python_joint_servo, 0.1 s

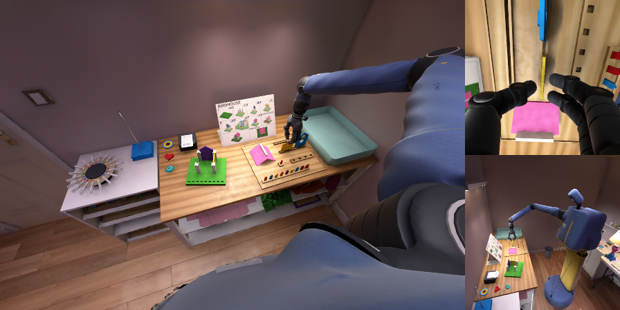R joints 93 64 -123 83 -61 5 -67, 717 -669 133, -1 0 -100, -100 6 1, 17, tips 0 -21 176, 15 19 178, -15 19 178. Torso joints 860. Base. Head -22 50. Camera 127 -40 911, 59 -23 -77, -37 -93 0
arm.servo_j([1.630, 1.117, -2.143, 1.441, -1.065, 0.090, -1.172])
arm.gripper.move(0.017)
arm.move_thumb(0.000, -0.021, 0.176)
arm.move_index(0.015, 0.019, 0.178)
arm.move_middle(-0.015, 0.019, 0.178)
torso.move(0.860)
base.move(0.000, 0.000, 0.000)
head.move(-0.382, 0.872)

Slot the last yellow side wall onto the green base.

arm.servo_j([1.640, 1.115, -2.169, 1.439, -1.044, 0.091, -1.171])
arm.gripper.move(0.018)
torso.move(0.859)
